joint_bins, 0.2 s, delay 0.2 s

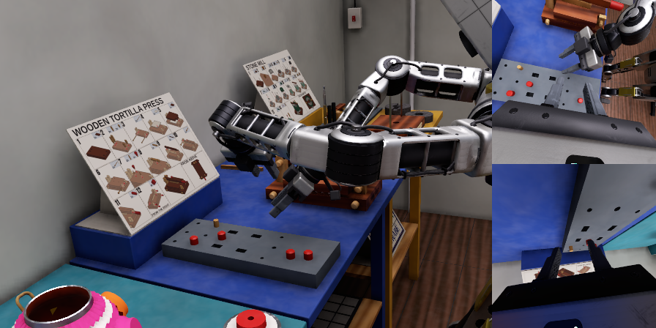R joints 102 -9 -123 77 58 -45 -91, 551 136 102, 66 26 -71, -37 93 -1, 51. L joints 101 53 -95 72 133 -82 -72, 517 238 239, 0 -65 -76, -100 0 0, 38. Torso joints 419. Base. Camera -15 1208 643, 49 -81 -33, -87 -49 -9

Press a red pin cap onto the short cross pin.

129 128 128 129 128 127 129 118 128 129 128 130 128 128 128 88 128 166 128 128
